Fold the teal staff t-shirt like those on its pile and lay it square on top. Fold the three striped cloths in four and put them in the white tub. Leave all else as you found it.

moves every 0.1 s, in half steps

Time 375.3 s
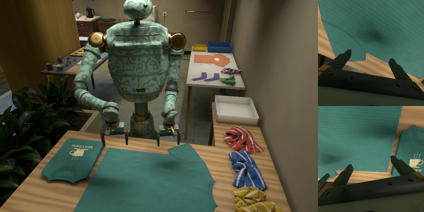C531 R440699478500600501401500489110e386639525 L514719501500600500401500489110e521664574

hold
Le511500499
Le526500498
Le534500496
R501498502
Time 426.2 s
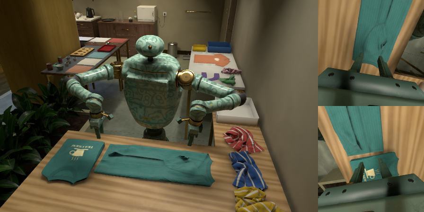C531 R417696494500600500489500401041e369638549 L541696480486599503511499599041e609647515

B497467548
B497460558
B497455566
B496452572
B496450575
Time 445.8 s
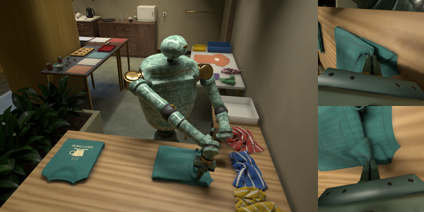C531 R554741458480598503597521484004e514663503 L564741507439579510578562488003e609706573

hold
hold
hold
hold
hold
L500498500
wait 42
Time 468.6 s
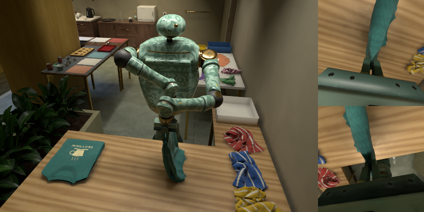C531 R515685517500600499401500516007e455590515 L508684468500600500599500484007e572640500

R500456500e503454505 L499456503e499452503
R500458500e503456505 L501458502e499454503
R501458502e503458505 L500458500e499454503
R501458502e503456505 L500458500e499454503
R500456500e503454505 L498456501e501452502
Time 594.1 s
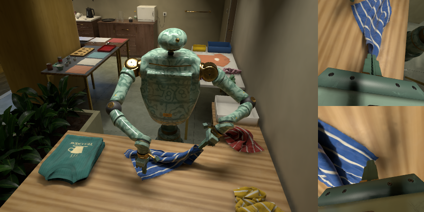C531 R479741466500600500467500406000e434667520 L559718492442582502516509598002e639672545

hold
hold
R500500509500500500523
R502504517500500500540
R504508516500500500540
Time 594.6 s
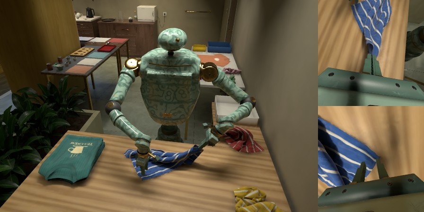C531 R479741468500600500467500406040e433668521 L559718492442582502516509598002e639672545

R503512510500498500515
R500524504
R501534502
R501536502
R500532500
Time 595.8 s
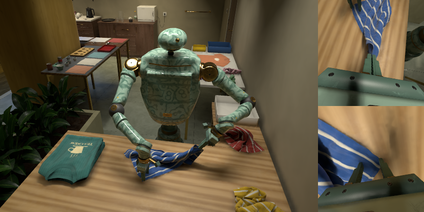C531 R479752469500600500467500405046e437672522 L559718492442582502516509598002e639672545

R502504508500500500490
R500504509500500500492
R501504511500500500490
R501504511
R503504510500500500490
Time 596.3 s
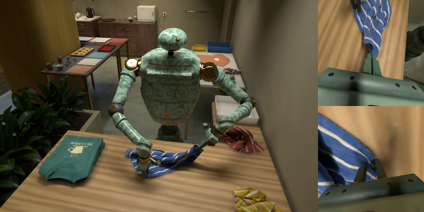C531 R480752471500600500467500405026e436673523 L559718492442582502516509598002e639672545

R503504510500500500490
R502504512500500500492
R503504514502500499492
R503504514502500499495
R502504512
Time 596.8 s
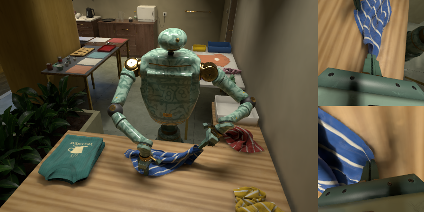C531 R481752473501600500467500405002e435673524 L559718492442582502516509598002e639672545

hold
hold
hold
hold
R491476505495494496500 L494482485496500500500
R484450504491488491500 L490466469490498498500
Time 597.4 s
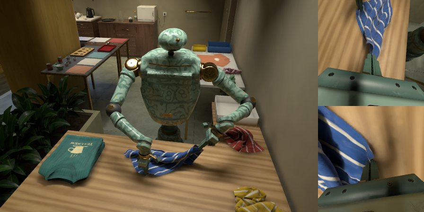C531 R480748474503600497470498405002e432673525 L558716490442582500516511598002e639672544

R479434500488484486500 L486458462487498498500
R480434501490482485500 L486458462488500499500
R480434501491484487500 L488458461488500499500
R482436500489486488500 L489460463488500499500
R479434500485490490500 L489460463488500499500
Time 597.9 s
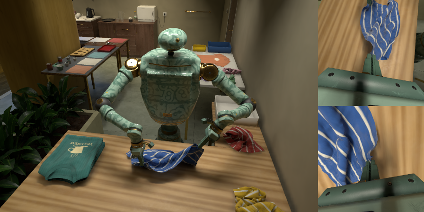C531 R475731474516598487483490402002e416667530 L555705479443582491516522596002e637671536

R478434498484494491500 L489458463486498499500
R478434493482496492500 L487458464484498500500e484504479
R478434493482496492500 L487458464485500501500
R477432492482496492500 L489458463485500501500
R477436492482496492500 L489458463485498501500
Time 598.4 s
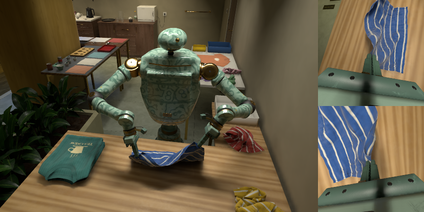C531 R469713472524593472486475404002e404660537 L552693469443580480515535593002e633671530

R478434489480496492500 L489456463485498501500
R477434487480496492500 L489456463484500500500
R477434487483496493500 L489458463484500500500
R478434484483496493500 L489458463485498501500
R480436484482498492500 L489458463485498501500
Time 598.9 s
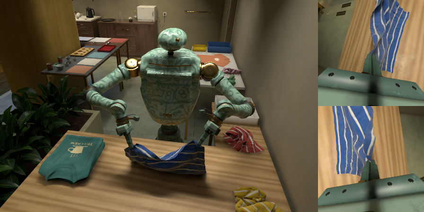C531 R463695468531585458487460409002e396654543 L549682459443576468514547587002e629670522

R482438483482498492500 L491458462485498501500
R482436483480496492500 L490460460487500500500e475502475
R482438480481496494500 L490460460487500500500
R482440475482498496500 L490460460485500501500
R483442473483498498500 L492462459486500503500
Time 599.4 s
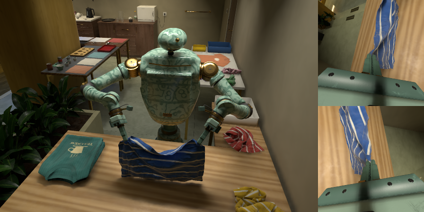C531 R458679463537575445486445417002e392649548 L546671448442571459514558580002e623669515

R483442468484496500500 L492462459488498502500
R482442462484498500500 L491462457488498502500
R482442458484498500500 L491462457486500503500
R483446455482498500500 L491464457486500503500
R483444452481498499500 L491462457486500503500
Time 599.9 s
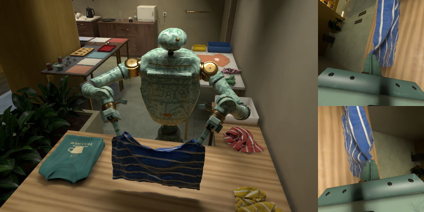C531 R453663451539566435488434426002e392646545 L543661436441564451512567573002e617667509

R484450454483498498500 L492466459488500502500
R489468472 L496478475
R498488492 L498492492
R501496502498500501500 L501498502497500499500
hold
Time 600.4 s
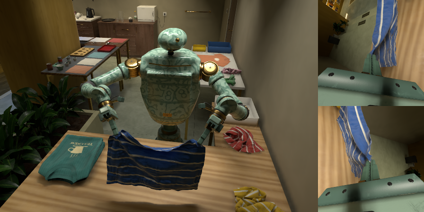C531 R451658446540561432489429430002e394645543 L542658432441561448512571570002e614665506

hold
hold
hold
hold
R499500503
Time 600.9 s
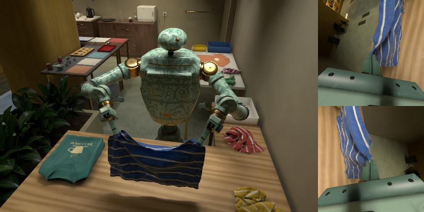C531 R451658446540561432489429430002e394645543 L542658432441561448512571570002e614665506

hold
hold
hold
hold
hold
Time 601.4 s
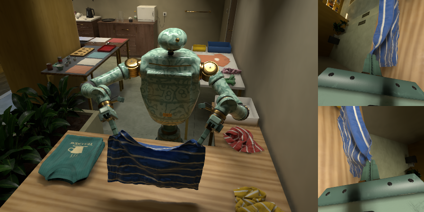C531 R451658446540561432489429430002e394645543 L542658432441561448512571570002e614665506

hold
hold
hold
hold
hold
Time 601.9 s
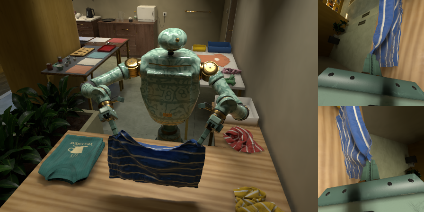C531 R451658446540561432489429430002e394645543 L542658432441561448512571570002e614665506

hold
hold
hold
hold
hold
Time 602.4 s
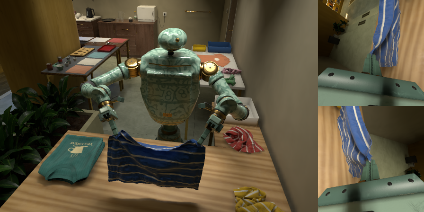C531 R451658446540561432489429430002e394645543 L542658432441561448512571570002e614665506

hold
hold
hold
hold
hold
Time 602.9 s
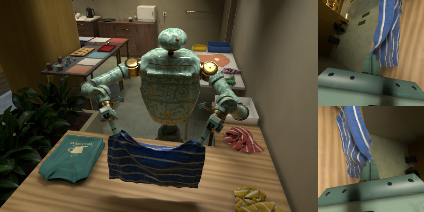C531 R451658446540561432489429430002e394645543 L542658432441561448512571570002e614665506

hold
hold
hold
hold
hold
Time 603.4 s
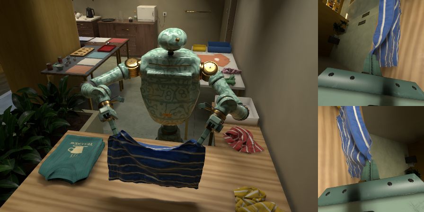C531 R451658446540561432489429430002e394645543 L542658432441561448512571570002e614665506

hold
hold
R499502498 L501502497
R491514480501502502500 L501516477499498498500
R484530461 L502530458499496498500e474514494
R484540461499504503500 L503540460499496498500e476518497
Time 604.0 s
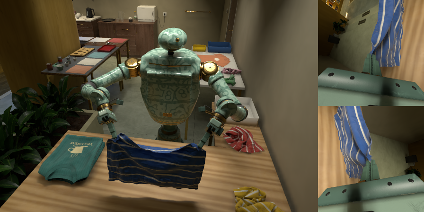C531 R450661442539562432489430430002e395647541 L543661427442562447512571570002e611666505

R490544478499504503500 L503544476498496496500e487520505
R496542502 L504544500e500524516
R501544520 L506544520e509528525
R505544531501500502500 L505544531502500499500
R506540537503500501500 L506538537504500500500
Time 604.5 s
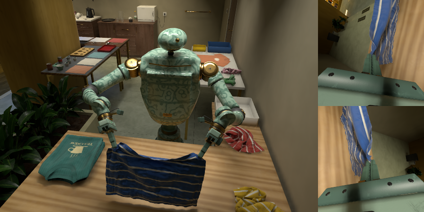C531 R449674443537563431489430430002e395652543 L544674427444563446511571570002e611673510

R506532545506500499500 L507532544506500499500
R509526550508500498500 L509528550508500498500
R508524553511500499500 L509526554511500499500
R509526554511500499500 L509524554511500499500
R509526554512500498500 L508524553512502498500
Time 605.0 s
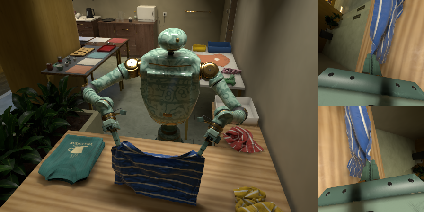C531 R451682456537567436488435425002e391653551 L546682440445567451512565575002e619676518

R508528553514500497500 L508526553512502498500
R509526552514498497500 L508528553514500497500e520504525
R509526552514498497500 L508528553514500497500e518504525
R507526551513500500500 L509526552514500497500
R508528553515500499500 L509526552515502499500
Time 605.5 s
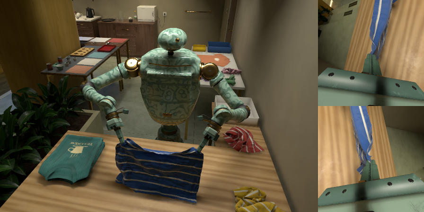C531 R453689470539574445486446417002e388652558 L548689454446574460513555583002e625676524

R509528552514500497500 L509526552515502499500
R509526552514500497500 L507526551514500497500
R508526553515500499500 L508526553514500497500
R508528553515498499500 L508526553514500497500
R509528550514498497500 L508528553517500498500e516498521
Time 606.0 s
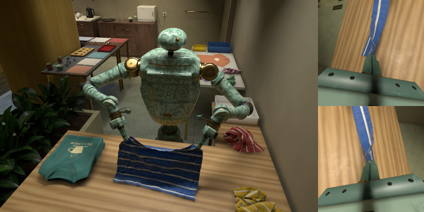C531 R455697484540580455485457411002e386651563 L550696468448580470514543589002e631674531

R509528550514500497500 L509528552517500498500
R508528553517500498500 L509528550515500499500
R508528553517500498500 L509528550514502497500
R509528552515500499500 L508528553516502496500
R509528550515500499500 L509528552516500496500
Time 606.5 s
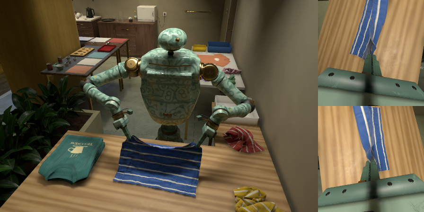C531 R458704498542584467484471406002e385651568 L553704482450584482516530594002e636673537

R509528550516500496500 L509528550517500498500
R509528552516500496500 L509528550515500499500e510498522
R508528553515500499500 L508530553515500499500e509500525
R507526546515498499500 L508526548514500497500
R504516529 L504516529
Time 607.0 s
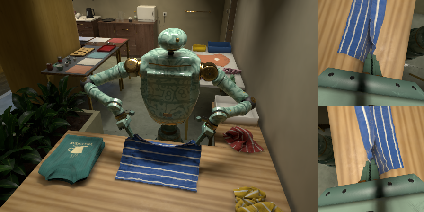C531 R460712511544587479484485402002e384651572 L555712495451587494516516598002e639671543

hold
R500500500 L500500500502500499500
hold
hold
hold
hold
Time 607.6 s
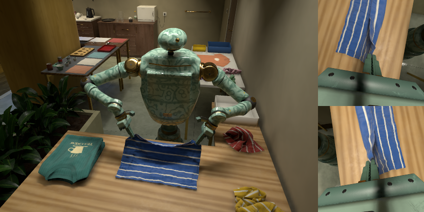C531 R460713512544587480485486402002e384651572 L555713496452588495516514598002e639671543

R497514495506508503500 L495510487503494494500
R492530489512516510500 L490522473508486489500
R489532479511520512500 L487524464509480486500
R490526473510522510500 L488518461506478486500
R491518466510522510500 L489514458504478486500
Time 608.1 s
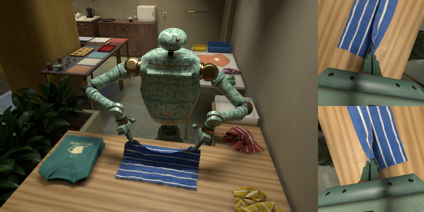C531 R458720507534592482470493405002e387656567 L552718488462592494502507600002e632676535

R490516460508522511500 L490514456504478486500
R489516458508522511500 L490516456505478488500
R489520458507522510500 L490516456505478488500
R490520460509520509500 L490518456505478488500e456516469
R491522462510522510500 L491522457505478488500
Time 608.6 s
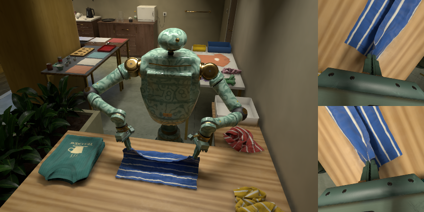C531 R455725496522596485452497412002e392661556 L549723476474596493482503598002e621680525

R491524462510522510500 L491526457507480487500
R491526462509522509500 L491526457507480487500
R491526462509522509500 L492528459506478490500
R492528464509522509500 L493532461506478490500
R494530463509522509500 L493534461505478488500
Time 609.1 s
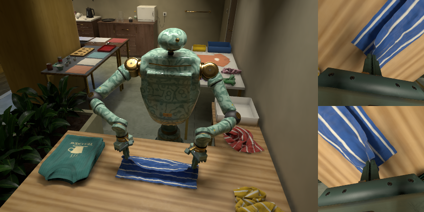C531 R453733486512599491435501424002e400665546 L547731465486599496463499593002e609682517

R494532463507522510500 L492536459505478488500
R493536465507522510500 L491538462503478489500
R492534468507520510500 L493538465503480489500
R497518481504512507500 L496524480501488493500
R499504494
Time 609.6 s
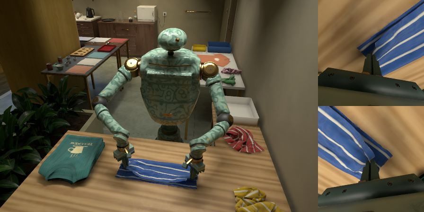C531 R451740478503600496424500435002e409668537 L545740456496600497449500586002e597683512

L501498502500498500500
L501498502
L500500500500500500500
hold
hold
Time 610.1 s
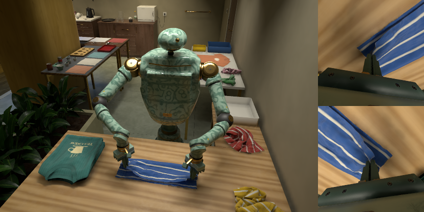C531 R451740478503600496424500434002e409668537 L545740456496600497449500586002e596683512

hold
hold
R495526491505510502500 L499524489503490496500
R492550481510518506500 L497548481506482490500
R495552482506514506500 L496550484505486493500
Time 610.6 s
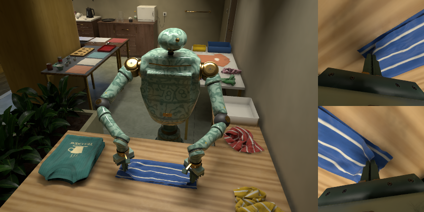C531 R450747475501600501420501441002e413670535 L545746454500600500443500582002e592683510

R496538488 L497538490
R499518498 L499520498
R501504502500500500513 L500506500498500501511
R496500497 L501500497
R492500493500500500511 L503500494500500500517
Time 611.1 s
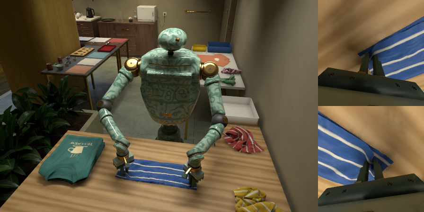C531 R449751474500600500419500442026e417672534 L545750453500600500442500581021e588683510

R492500493 L505498493
R490500494500500500511 L506498494500500500508
R490498494 L508498494
R489498492500500500511 L507498492500500500509
R489498492 L505498493
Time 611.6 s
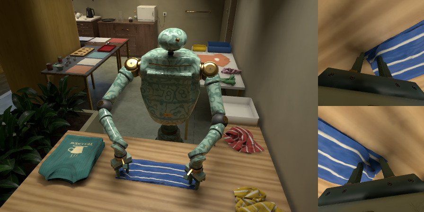C531 R446751472500600501419500442048e417672533 L547750450500600500442500581038e588682509

R490498494 L503500494
R494498497 L503500496
hold
hold
hold
R500478500 L501478502
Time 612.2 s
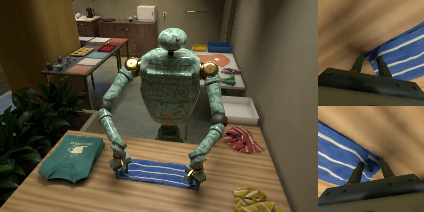C531 R445750471500600501419500442048e417671533 L547750450500600500442500581038e588682508

R500454500e478476501 L501456502500500500503
R501444502e474470498 L502448499
R499450503500500500500 L502452499
R501470502 L500468500
R500490500
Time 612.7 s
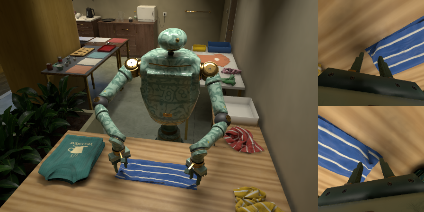C531 R445739471500600500419500442048e412666533 L547739450500600500442500581041e591680507

hold
hold
hold
hold
R510496502500484500500 L491496514497494499500
R521494500502470499500 L482494526496490500500
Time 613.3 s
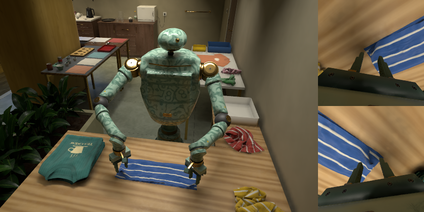C531 R447739471500600500424500435048e412666532 L546739451500600499439501580041e592680508

R522492499502464499500 L479494529496488502500
R522492499500464500500 L478494527496488502500
R524494498500462500500 L478494527496488500500
R524494498502462499500 L477496528496488500500
R524496498502464499500 L476496527496488502500
